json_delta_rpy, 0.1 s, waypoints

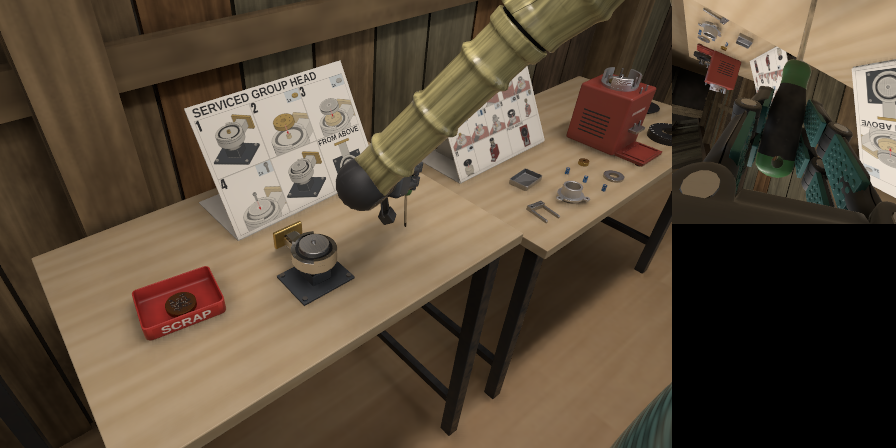R 842 -102 162, 61 -68 -41, 74 67 0, 31. Camera 78 317 704, 74 -26 -62, -34 -94 -2

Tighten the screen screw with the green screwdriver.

{"arm": {"position": {"x": 0.9, "y": -1.4, "z": -2.5}, "rotation": {"roll": 10.8, "pitch": 9.0, "yaw": 0.7}, "grip": 0.26}}
